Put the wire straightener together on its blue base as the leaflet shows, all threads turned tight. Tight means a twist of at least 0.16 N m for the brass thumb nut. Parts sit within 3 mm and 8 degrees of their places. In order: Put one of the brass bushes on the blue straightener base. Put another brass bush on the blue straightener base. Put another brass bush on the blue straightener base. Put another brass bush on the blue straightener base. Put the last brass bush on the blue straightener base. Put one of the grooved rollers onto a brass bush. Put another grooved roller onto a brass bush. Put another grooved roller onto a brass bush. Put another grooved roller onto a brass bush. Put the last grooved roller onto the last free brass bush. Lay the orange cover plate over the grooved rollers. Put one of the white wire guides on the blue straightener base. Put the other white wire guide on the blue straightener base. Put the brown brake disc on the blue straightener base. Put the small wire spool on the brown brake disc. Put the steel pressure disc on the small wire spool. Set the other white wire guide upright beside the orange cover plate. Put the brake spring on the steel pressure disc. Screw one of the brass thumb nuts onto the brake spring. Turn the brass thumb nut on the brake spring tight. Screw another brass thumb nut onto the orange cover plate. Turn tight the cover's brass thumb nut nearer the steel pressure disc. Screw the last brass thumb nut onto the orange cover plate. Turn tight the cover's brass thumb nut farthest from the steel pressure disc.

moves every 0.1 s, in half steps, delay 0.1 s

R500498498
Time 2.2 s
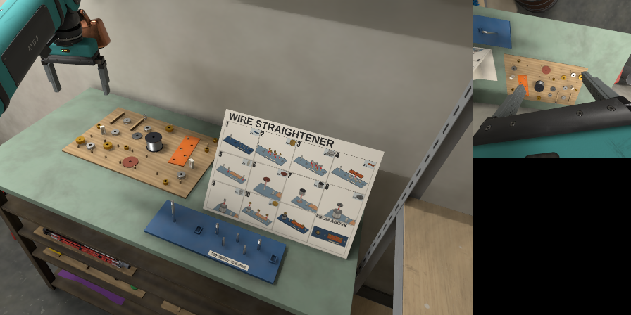C542 R410610430500600500400500500110

R508504498
R522512496
R548530494500498500500
R574550492500496500475
R598566492500494500500
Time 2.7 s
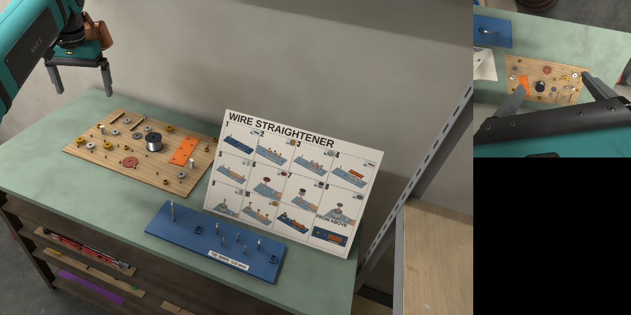C542 R413612430500600500400500500110

R612576490500492500464
R618580489500490500500
R620582489502490500466
R615588488502488498500
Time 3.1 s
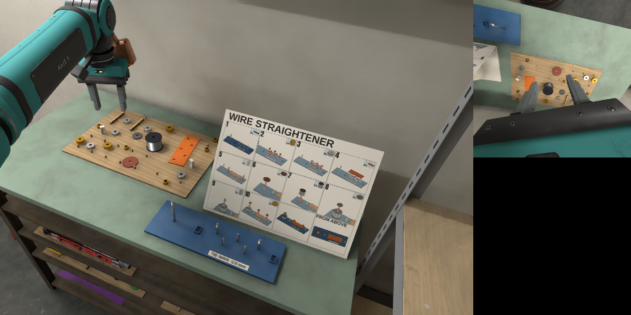C542 R428623429500600500400500497053

R607596489500488498500
R593608490500488498500
R579620492500488498500
R563628492500488498500
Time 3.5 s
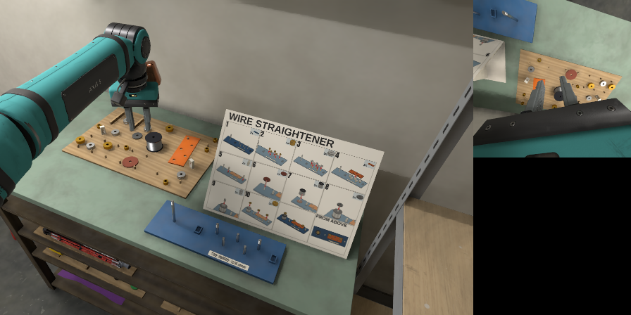C542 R445638428500600500400500490030

R551634494500488498500
R537636495500490500500
R527636496500490500500
R517624497502492500500
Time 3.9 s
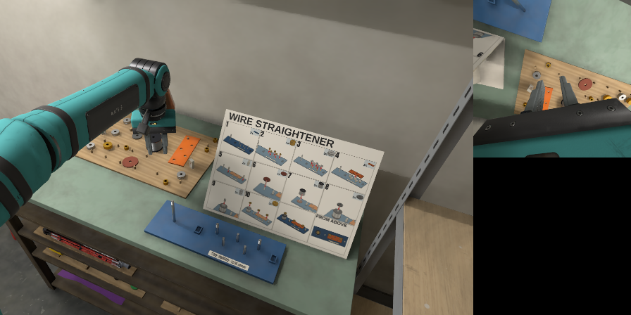C542 R454658427500600500401500484030

R511608496
R505584497502496498500
R503562496
R500540498
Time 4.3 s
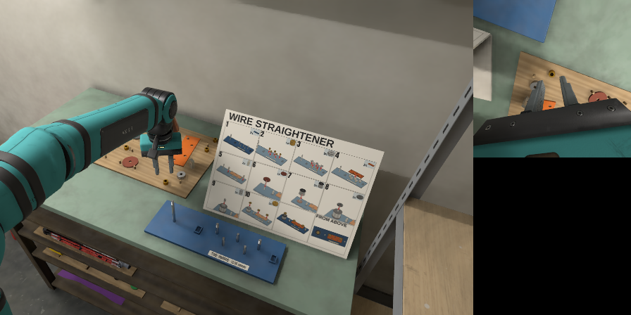C542 R457676427500600500402500481030

R500520498500498500500
hold
hold
hold
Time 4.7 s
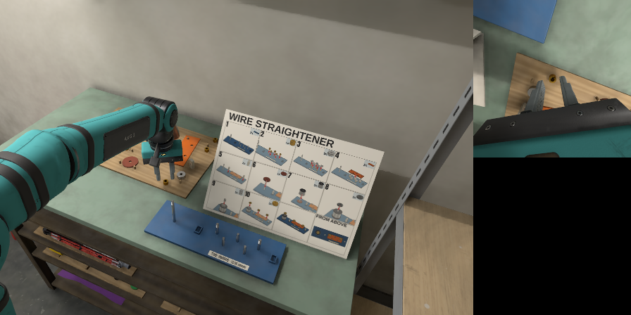C542 R457681427500600500402500480030

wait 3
R496496497
R496494497
hold
R498496498
hold
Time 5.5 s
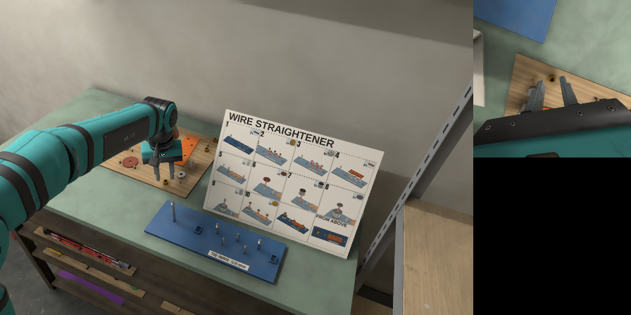C542 R457681427500600500402500479030

hold
R498512498
R498526500
R498532500
R498528500
R500516500
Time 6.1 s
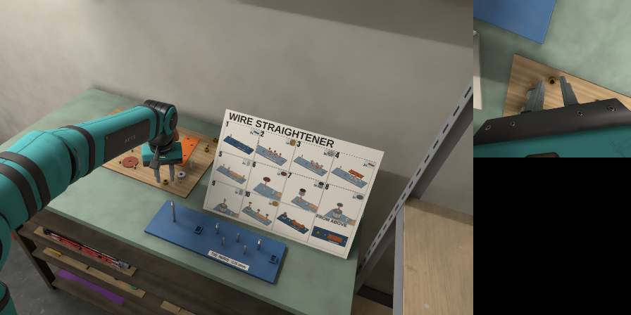C542 R457684427500600500402500479030

hold
hold
R498500498
R498498498500500500478
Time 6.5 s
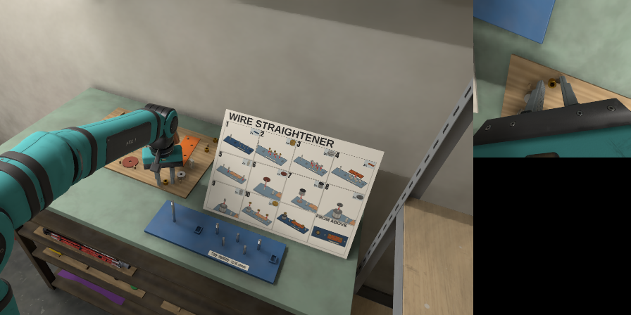C542 R457686427500600500402500479030

hold
hold
hold
hold
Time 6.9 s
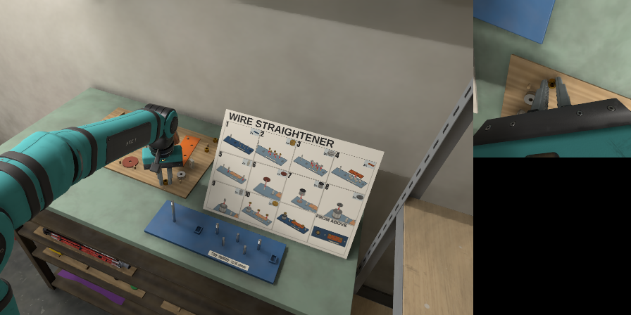C542 R457686427500600500402500479015

hold
R504474493500498500500
R513450486500494500500
R538430467500482500500
R563426448502470500500
R580438433500458500500
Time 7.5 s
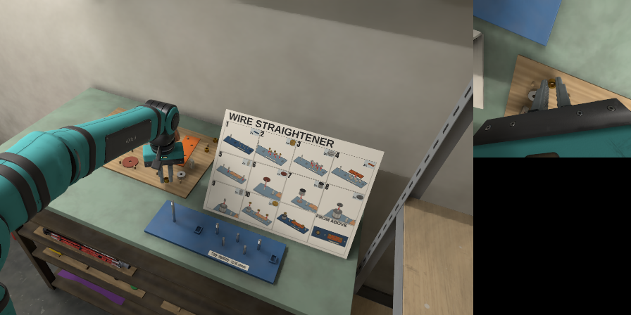C542 R458681425500600500403500477015

R588452425500452500500
R589466425499450497500
R590476425499448497500
R590480424501448498500
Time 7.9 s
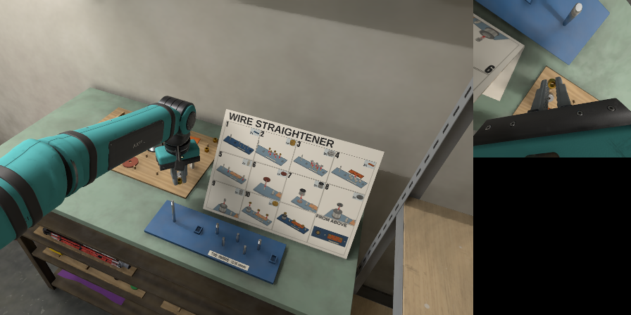C542 R471673415499600500411500455015

R591482421500448500500
R596482418500448500500
R603482413498452499500
R611480409499462499500
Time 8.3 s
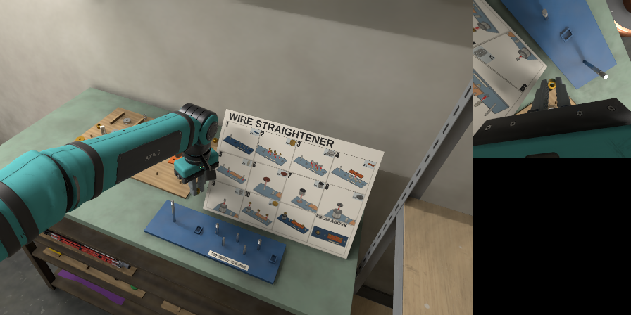C542 R485671404499600501427500432015

R614480405499476499500
R617480403
R616484402
R615490403
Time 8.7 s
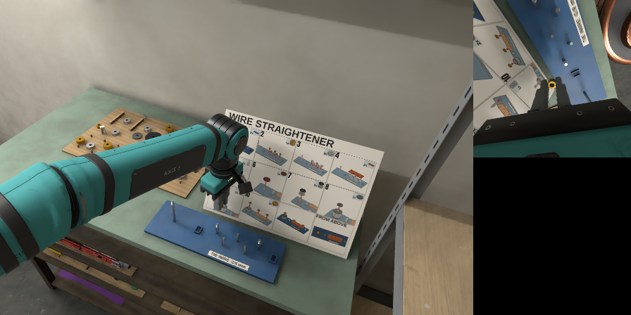C542 R502668390499600501439500421015

R609498409
R595512420
R577524433
R553532454
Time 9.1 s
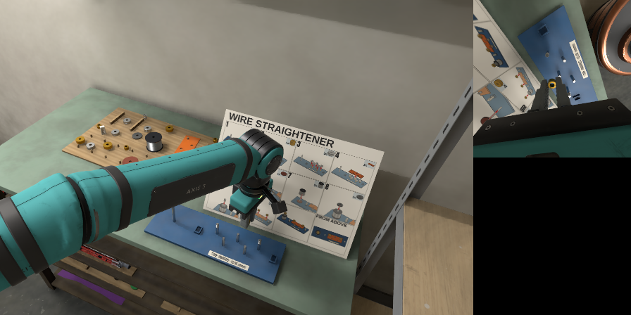C542 R519668376499600501440500420015

R531532471
R515522486
hold
hold
